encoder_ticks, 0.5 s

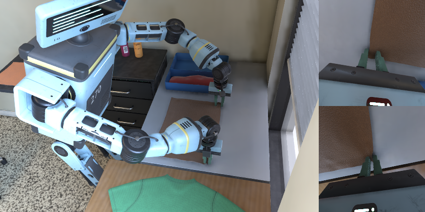R joints 85 8 -84 55 70 -79 -43, 571 -65 15, 1 1 -100, 100 0 1, 10. L joints 99 36 -112 65 96 -63 -61, 571 318 15, -1 0 -100, -100 0 1, 21. Torso joints 473. Base. Camera 670 -860 1038, -26 71 -66, 96 27 -8
3014,2140,1097,2675,2841,1145,1563,10,3175,2457,777,2784,3138,1327,1349,21,473,0,0,2048

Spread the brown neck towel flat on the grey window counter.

3014,2136,1097,2666,2840,1148,1555,0,3173,2455,778,2778,3139,1328,1345,7,472,0,0,2048
